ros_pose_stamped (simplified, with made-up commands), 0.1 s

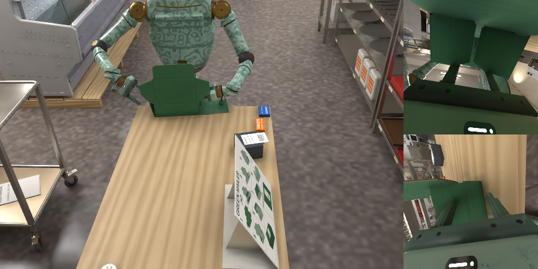R 510 -185 96, 33 78 -53, 7 -58 -81, 70. L 461 97 81, -1 -99 -17, 100 -1 1, 48. Base. Camera 2354 297 1176, -81 -7 -58, -6 100 -4
right_pose: {position: {x: 0.5098, y: -0.1847, z: 0.0959}, orientation: {x: -0.874, y: 0.046, z: -0.165, w: 0.455}}
right_gripper: {position: 0.0703}
left_pose: {position: {x: 0.4610, y: 0.0967, z: 0.0809}, orientation: {x: 0.546, y: 0.534, z: -0.455, w: 0.458}}
left_gripper: {position: 0.0479}
base: {forward: 0.0000, left: 0.0000, turn_left: 0.000}

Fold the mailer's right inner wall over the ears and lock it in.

right_pose: {position: {x: 0.5099, y: -0.1826, z: 0.0955}, orientation: {x: -0.874, y: 0.045, z: -0.165, w: 0.455}}
left_pose: {position: {x: 0.4601, y: 0.0972, z: 0.0740}, orientation: {x: 0.546, y: 0.537, z: -0.455, w: 0.455}}
left_gripper: {position: 0.0480}
base: {forward: -0.0001, left: 0.0000, turn_left: 0.000}
